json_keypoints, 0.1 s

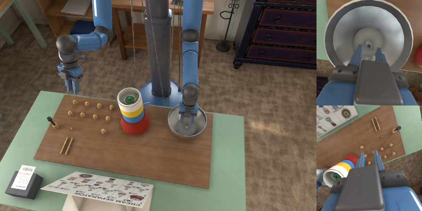R 546 -282 361, 33 -9 -94, -24 -97 0, 26. L 476 259 92, 15 0 -99, 0 -100 0, 42. Base. Camera 1107 253 1197, -53 -13 -84, -17 98 -4
{"right": {"points": [506.1, -271.4, 473.5, 551.9, -259.2, 360.8, 540.7, -304.3, 361.0]}, "left": {"points": [458.7, 258.5, 210.6, 476.4, 227.9, 91.8, 476.4, 289.9, 92.0]}, "base": [0.0, 0.0, 0.000]}

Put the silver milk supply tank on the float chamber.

{"right": {"points": [506.1, -271.2, 473.6, 551.8, -259.1, 360.9, 540.6, -304.2, 361.1]}, "left": {"points": [458.8, 259.1, 176.6, 476.9, 228.6, 57.9, 476.9, 290.5, 58.1]}}
